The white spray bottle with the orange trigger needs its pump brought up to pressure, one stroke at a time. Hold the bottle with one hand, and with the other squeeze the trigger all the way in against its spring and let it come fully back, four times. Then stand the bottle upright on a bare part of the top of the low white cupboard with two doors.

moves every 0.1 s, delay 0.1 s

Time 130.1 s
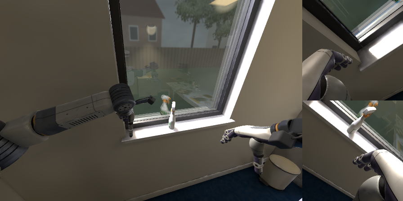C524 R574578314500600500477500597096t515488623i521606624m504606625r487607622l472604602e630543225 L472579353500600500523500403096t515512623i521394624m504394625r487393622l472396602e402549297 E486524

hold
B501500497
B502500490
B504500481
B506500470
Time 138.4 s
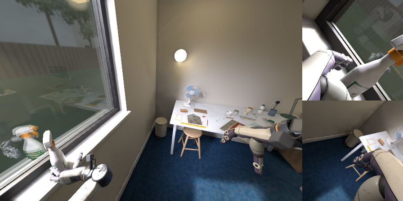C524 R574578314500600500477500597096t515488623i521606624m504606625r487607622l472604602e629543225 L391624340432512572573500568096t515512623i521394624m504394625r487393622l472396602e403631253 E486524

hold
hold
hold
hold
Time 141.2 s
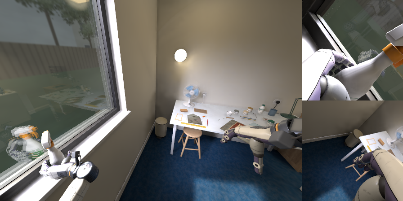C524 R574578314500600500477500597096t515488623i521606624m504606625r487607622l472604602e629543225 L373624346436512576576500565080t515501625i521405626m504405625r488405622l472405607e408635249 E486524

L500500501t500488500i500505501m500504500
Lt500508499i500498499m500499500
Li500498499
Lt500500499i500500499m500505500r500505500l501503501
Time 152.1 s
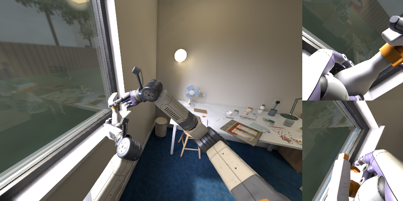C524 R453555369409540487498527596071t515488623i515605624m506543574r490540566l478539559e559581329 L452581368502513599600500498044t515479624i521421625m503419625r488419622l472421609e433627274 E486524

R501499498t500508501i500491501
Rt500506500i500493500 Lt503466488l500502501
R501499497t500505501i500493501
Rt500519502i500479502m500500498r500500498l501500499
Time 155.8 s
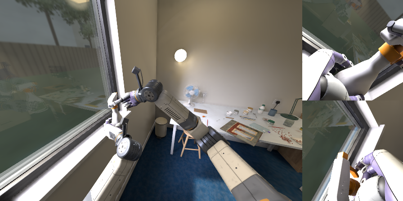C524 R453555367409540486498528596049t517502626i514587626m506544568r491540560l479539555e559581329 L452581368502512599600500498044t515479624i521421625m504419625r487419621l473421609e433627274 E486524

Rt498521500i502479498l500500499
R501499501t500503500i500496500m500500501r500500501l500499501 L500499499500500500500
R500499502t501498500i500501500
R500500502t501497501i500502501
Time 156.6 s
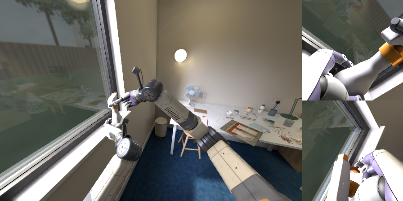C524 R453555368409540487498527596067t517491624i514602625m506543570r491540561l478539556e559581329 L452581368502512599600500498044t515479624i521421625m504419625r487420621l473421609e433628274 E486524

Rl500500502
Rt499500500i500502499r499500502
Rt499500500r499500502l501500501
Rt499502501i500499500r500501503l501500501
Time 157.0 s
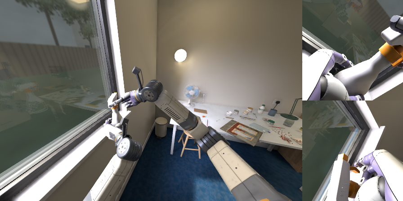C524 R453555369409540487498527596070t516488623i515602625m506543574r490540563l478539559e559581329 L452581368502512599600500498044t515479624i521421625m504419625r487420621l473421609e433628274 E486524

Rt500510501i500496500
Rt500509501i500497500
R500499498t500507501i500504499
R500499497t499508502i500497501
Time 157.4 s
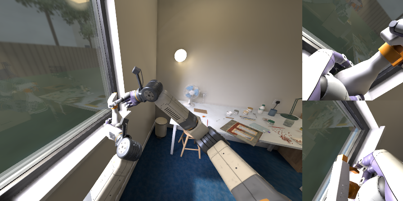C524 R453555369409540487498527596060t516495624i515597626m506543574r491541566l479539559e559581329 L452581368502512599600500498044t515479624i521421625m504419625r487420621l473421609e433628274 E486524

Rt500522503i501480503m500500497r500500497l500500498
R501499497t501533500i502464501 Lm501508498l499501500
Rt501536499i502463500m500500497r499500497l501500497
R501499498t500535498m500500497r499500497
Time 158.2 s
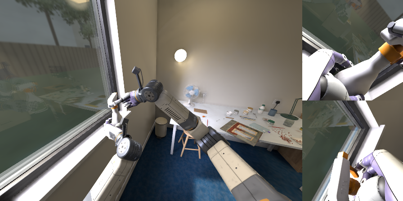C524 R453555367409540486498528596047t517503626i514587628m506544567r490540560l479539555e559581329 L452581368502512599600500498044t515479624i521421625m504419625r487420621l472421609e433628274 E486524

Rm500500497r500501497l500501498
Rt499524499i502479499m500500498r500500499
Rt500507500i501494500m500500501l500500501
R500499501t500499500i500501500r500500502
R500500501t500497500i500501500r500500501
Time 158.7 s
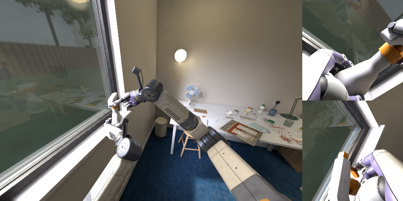C524 R453555368409540487498527596052t515501625i515592627m506544565r490541558l478540553e559581329 L452581368502512599600500498044t515479624i521421625m504419625r487420621l472421609e433628274 E486524

R500500501t501496500i499500500m500500501r500500501
R500501501t502492499i499504499m500500504r500500502l500500502
R500501501t501491498i499508498m500500506r500500504l501499503
Ri500510497m500500506
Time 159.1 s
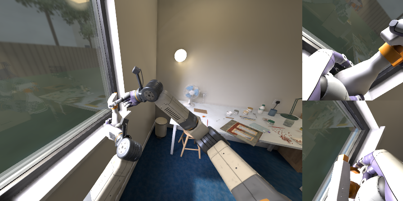C524 R453555369409540487498527596062t515493624i515597626m506543567r490541560l478540555e559581329 L452581368502512599600500498044t515479624i521421625m504419625r487420621l472421609e433628274 E486524

Rt500498499i501506498r500500503l501499502
Rm500500502l500500502
Rt499500500r500500502
Rt499500500r500500502 Ll501502500
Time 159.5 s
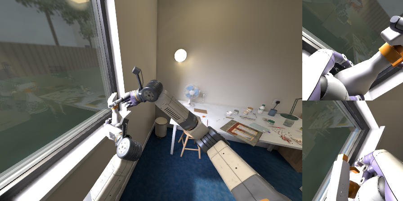C524 R453555369409540487498527596070t515487623i515603625m506543574r490541565l479539559e559581329 L452581368502512599600500498044t515479624i521421625m504419625r487420621l472421609e433628274 E486524

Rl500500501
Rr500499501
hold
R502499500
R507497500
R515493501
R526488503
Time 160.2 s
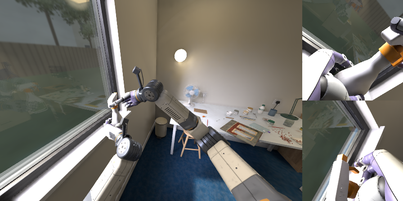C524 R453555369409540487498527596070t515488623i515603625m506543574r490540566l479539560e560581329 L452581368502512599600500498044t515479624i521421625m504419625r487420621l473421609e433628274 E486524

R535486505
R540490506
R542500506
R542516507
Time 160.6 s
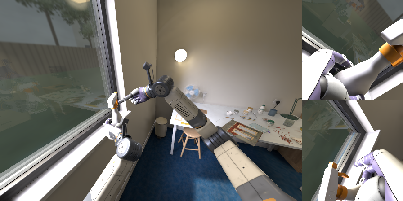C524 R465550371409540487498527596070t515488623i515603625m506543574r490540566l479539560e568580328 L452581368502512599600500498044t515479624i521421625m504419625r487420621l473421609e433628274 E486524

R541530508e539519482
R540540509e540522478
R538543508
R536545507
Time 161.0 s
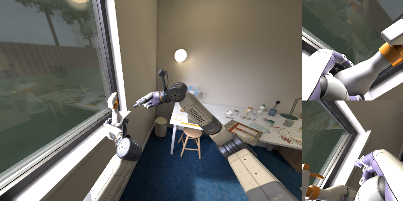C524 R483562374409540487498527596070t515488623i515603625m506543574r490540566l479539560e585588319 L452581368502512599600500498044t515479624i521421625m504419625r487420621l473421609e433628274 E486524

R536546507
R536546508
R536545508
R537545508
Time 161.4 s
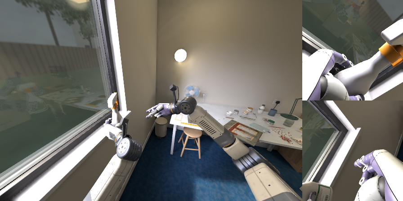C524 R497580377409540487498527596070t515488623i515603625m506543574r490540566l479539560e597596309 L452581368502512599600500498044t515479624i521421625m504419625r487420621l473421609e433628274 E486524

R535544508
R532540507
R526534506
R519523503
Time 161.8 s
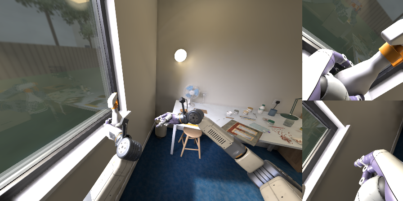C524 R509595380409540487498527596070t515488623i515603625m506543574r490540566l479539560e603599301 L452581368502512599600500498044t515479624i521421625m504419625r487420621l473421609e433628274 E486524

R511513502
R505505500
hold
hold
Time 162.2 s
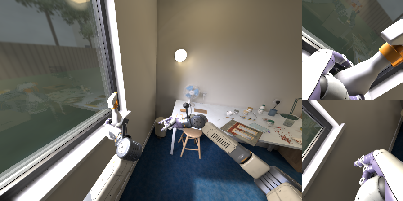C524 R514601381409540487498527596070t515488623i515603624m506543574r490540566l479539560e605601298 L452581368502512599600500498044t515479624i521421625m504420625r487420621l473421609e433628274 E486524

hold
E497500
E480499
E452497
E417495
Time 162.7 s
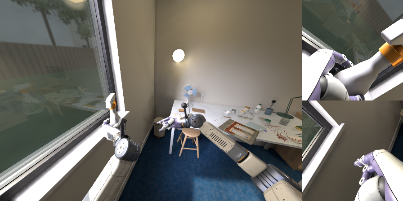C524 R504601382410540481492527596070t515488623i515604624m506543574r490540566l479539560e600601305 L443581365495512599600500505044t515479624i521421625m504420625r487420621l473421609e430628269 E482524

E385493
E361492
E348491
E348491
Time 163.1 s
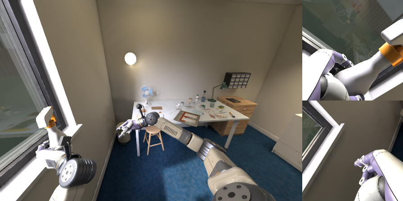C522 R427602365432540439445527579071t515488623i515604624m506543574r490540566l479539560e549601347 L383582321446512584584500554044t515479624i521421625m504419625r487420621l473421609e419628231 E452522

E360492
E383493
E415495
hold
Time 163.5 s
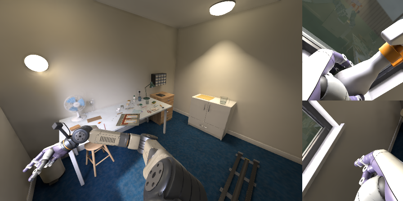C521 R371603317469540414414527543071t515488623i515604624m506543574r490540566l479539560e487602358 L353582256413512548549500587044t515479624i521421625m504419625r487420621l473421609e428629195 E424521

hold
hold
hold
hold
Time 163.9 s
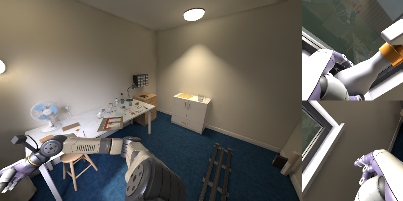C520 R362603301480540411409527533071t515488623i515604624m506543574r490540566l479539560e471602356 L351582239408512537538500593044t515479624i521421625m504419625r487420621l473421609e432629187 E417520

hold
hold
hold
hold
hold
hold
hold
hold
hold
hold
hold
hold
hold
hold
hold
hold
hold
hold
hold
hold
hold
hold
hold
hold
hold
hold
hold
hold
hold
Lm500508499l499501500
hold
hold
hold
hold
hold
hold
hold
hold
hold
Lm501508498l501502500
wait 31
Lt502467489
hold
hold
B499499499
B497496497
B495493494
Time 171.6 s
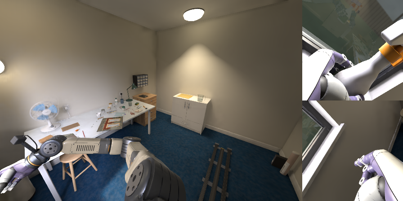C520 R362603301480540411409527533071t515488623i515604624m506543574r490540566l479539560e472602357 L351582239408512537538500593044t515479624i521421625m504420625r487420621l472421609e433629187 E417520

B493489491
B491485487
R501500502 B489481484
B486478481
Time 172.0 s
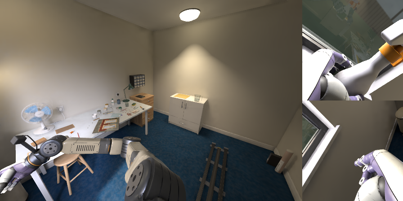C520 R362603301480540411409527533071t515488623i515604624m506543574r490540566l479539560e470602355 L351582239408512537538500593044t515479624i521421625m504420625r487420621l472421609e432629186 E417520

B484475479
B483470476
B482466474
B480462471
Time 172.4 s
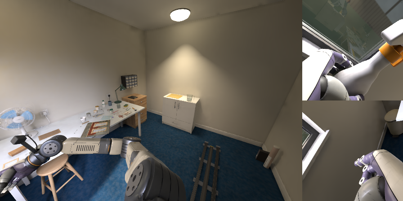C520 R361603301480540411409527533071t515488623i515604624m506543574r490540566l479539560e471602357 L351582239408512537538500593044t515479624i521421625m504420625r487420621l472421609e432629187 E417520

B479458468
B478455466
B477451464
B478447462
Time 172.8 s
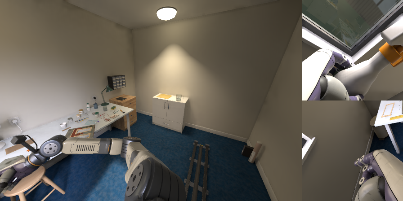C520 R361603301480540411409527533071t515488623i515604624m506543574r490540566l479539560e471602356 L351582239408512537538500593044t515479624i521421625m504420625r487420621l472421609e432629187 E417520

B478442460
B478439458
B479435456
B481433455
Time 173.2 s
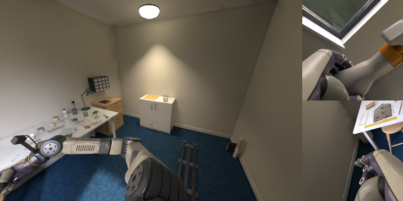C520 R362603301480540411409527533071t515488623i515604624m506543574r490540566l479539560e468602352 L351582239408512537538500593044t515479624i521421625m504420625r487420621l472421609e432629183 E417520

B482430454
B484427453
B486425453
B488424452
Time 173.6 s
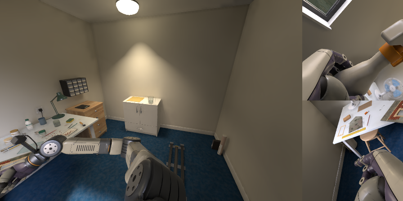C520 R361603301480540411409527533071t515488623i515604624m506543574r490540566l479539560e471602356 L351582239408512537538500593044t515479624i521421625m504420625r487420621l472421609e432629187 E417520

B491422451
B494421451
B497421451
B499422452
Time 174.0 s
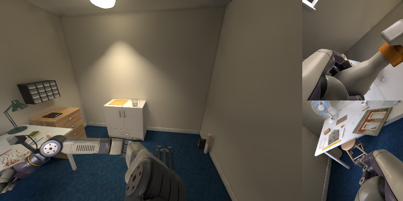C520 R361603301479540411409527533071t515488623i515604624m506543574r490540566l479539560e469602351 L351582239408512537538500593044t515479624i521421625m504420625r487420621l472421609e432629181 E417520

B502423452
B505424452
B507426453
B509428454
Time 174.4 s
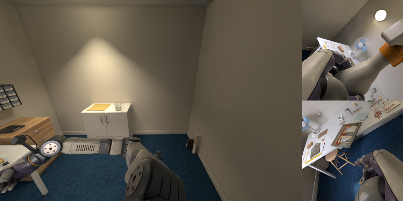C520 R361603301480540411409527533071t515488623i515604624m506543574r490540566l479539560e469602351 L351582239408512537537500593044t515479624i521421625m504420625r487420621l472421609e433629182 E417520

B512430455
B514434457
B515437459
B516441460
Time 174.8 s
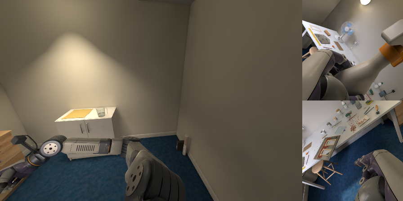C520 R361603301480540411409527533071t515488623i515604624m506543574r490540566l479539560e470602352 L351582239408512537537500593044t515479624i521421625m504420625r487420621l472421609e433629182 E417520

B517445462
B517448463
B517452466
B517456468
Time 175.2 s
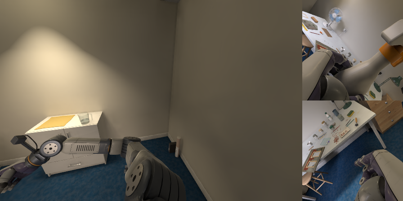C520 R361603301480540411409527533071t515488623i515604624m506543574r490540566l479539560e471602356 L351582239408512537537500593044t515479624i521421625m504420625r487420621l472421609e432629187 E417520

B517461471
B516465473
B514469476
B513473479
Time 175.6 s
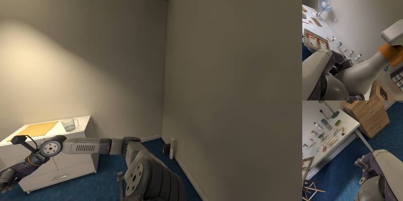C520 R362603301480540411409527533071t515488623i515604624m506543574r490540566l479539560e471602354 L351582239408512537537500593044t515479624i521421625m504420625r487420621l472421609e434629184 E417520

B512477482
B511481484
B509485488
B506488491
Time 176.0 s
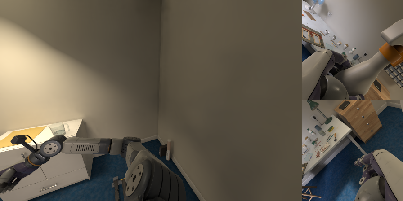C520 R361603301480540411409527533071t515488623i515604624m506543574r490540566l479539560e471602354 L351582238408512537538500593044t515479624i521421625m504420625r487420621l472421609e433629185 E417520

B504492494
B503496496
hold
B502497497
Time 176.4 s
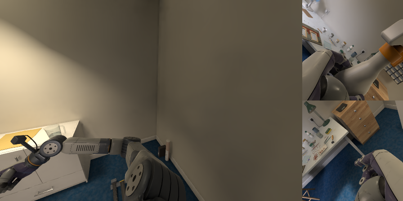C520 R361603301480540411409527533071t515488623i515604624m506543574r490540566l479539560e471602356 L351582239408512537538500593044t515479624i521421625m504420625r487420621l472421609e432629187 E417520

B504493494
B506489491
B509485488
B512482484
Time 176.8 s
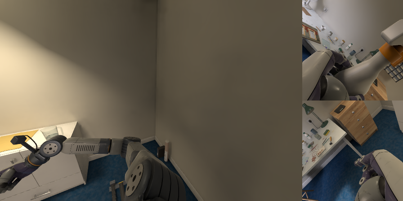C520 R361603301480540411409527533071t515488623i515604624m506543574r490540566l479539560e471602356 L351582239408512537538500593044t515479624i521421625m504420625r487420621l472421609e432629187 E417520

B514478481
B516475479
B519472477
B521469473
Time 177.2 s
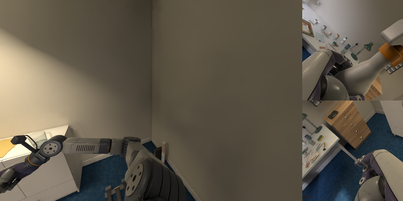C520 R361603301480540411409527533071t515488623i515604624m506543574r490540566l479539560e471602357 L351582239408512537538500593044t515479624i521421625m504420625r487420621l472421609e432629187 E417520

B524466470
B528463468
B531460466
B534459464
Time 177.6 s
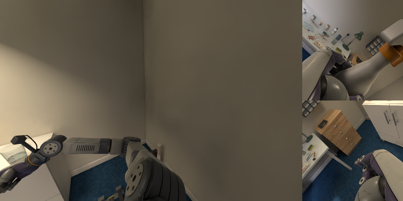C520 R361603301479540411409527533071t515488623i515604624m506543574r490540566l479539560e471602356 L351582239408512537538500593044t515479624i521421625m504420625r487420621l472421609e432629187 E417520

B537457462
B541455460
B545454459
B548454457
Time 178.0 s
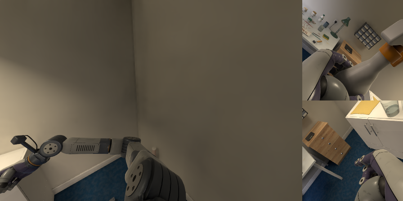C520 R361603301479540411409527533071t515488623i515604624m506543574r490540566l479539560e471602356 L351582239408512537538500593044t515479624i521421625m504420625r487420621l472421609e432629187 E417520

Lt503467490i500519497l499501500 B551453455
B555452453
B558453453
B561454452
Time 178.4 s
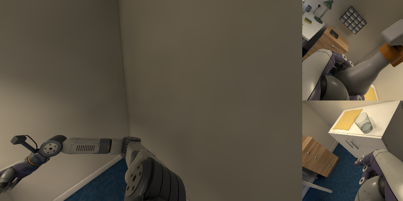C520 R361603301479540411409527533071t515488623i515604624m506543574r490540566l479539560e471602356 L351582239408512537538500593044t515479624i521421625m504420625r487420621l472421609e432629187 E417520

B563456451
B565458451
B567460452
B570462451
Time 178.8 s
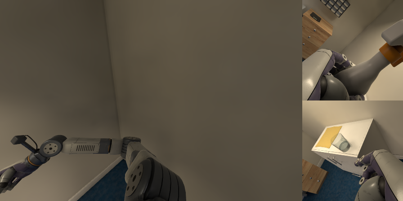C520 R361603301480540411409527533071t515488623i515604624m506543574r490540566l479539560e471602356 L351582239408512537537500593044t515479625i521421625m504420625r487420621l472421609e432629187 E417520

B570465451
B570468451
B571470451
B571473452
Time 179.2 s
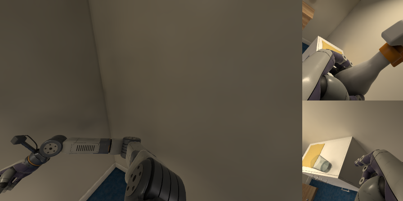C520 R361603301480540411409527533071t515488623i515604624m506543574r490540566l479539560e473602353 L351582239408512537538500593044t515479625i521421625m504420625r487420621l472421609e437629183 E417520

Ll501501500 B569477453
B568480455
B566483456
B564485457
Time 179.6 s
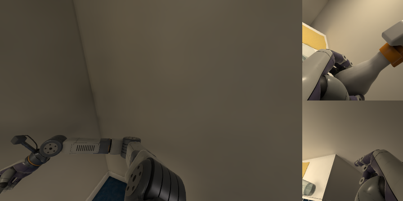C520 R362603301480540411409527533071t515488623i515604624m506543574r490540566l479539560e473602354 L351582239408512537537500593044t515479625i521421625m504420625r487420621l472421609e437629184 E417520

B561488458
B558491461
B554493463
B552494465
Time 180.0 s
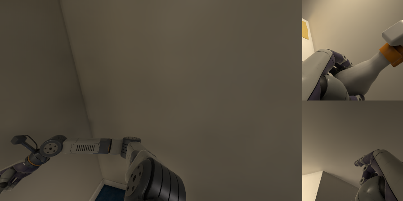C520 R361603301480540411409527533071t515488623i515604624m506543574r490540566l479539560e472602356 L351582239408512537538500593044t515479625i521421625m504420625r487420621l472421609e433629187 E417520

B548496467
B544498469
B540499472
B536500475
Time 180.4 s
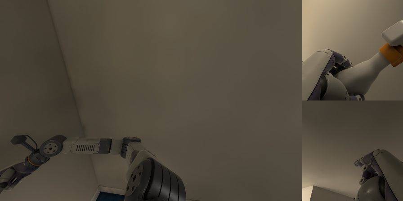C520 R362603301480540411409527533071t515488623i515604624m506543574r490540566l479539560e472602355 L351582239408512537538500593044t515479625i521421625m504420625r487420621l472421609e435629186 E417520

B531501478
B527501480
B523501483
B519501486
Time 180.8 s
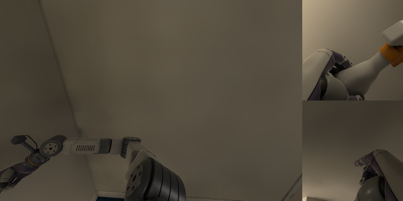C520 R361603301480540411409527533071t515488623i515604624m506543574r490540566l479539560e472602356 L351582239408512537538500593044t515479625i521421625m504420625r487420621l472421609e433629187 E417520

B512501489
B505501493
B501500496
hold
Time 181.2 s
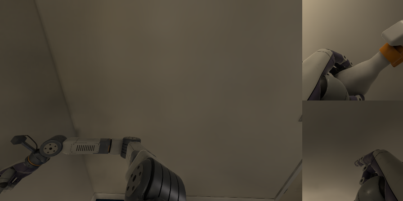C520 R362603301480540411409527533071t515488623i515604624m506543574r490540566l479539560e472602356 L351583239408512537538500593044t515479625i521421625m504420625r487420621l472421609e433629187 E417520

hold
hold
hold
hold
